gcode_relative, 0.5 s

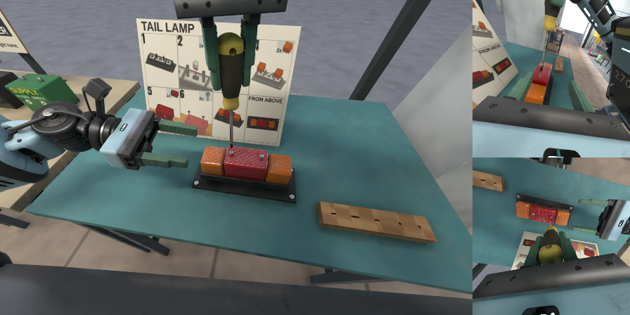R 448 28 271, 0 1 -100, -33 95 1, 32. L 423 114 149, 0 -99 -15, -100 0 -1, 70. Base. Head 4 52. Camera 213 5 389, 61 4 -79, 6 -100 0

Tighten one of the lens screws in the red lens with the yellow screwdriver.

T1 G91 G1 X0.4 Y0.0 Z-0.5 A0.0 B0.0 C0.0 S23.2
T2 G91 G1 X0.0 Y-0.1 Z-0.6
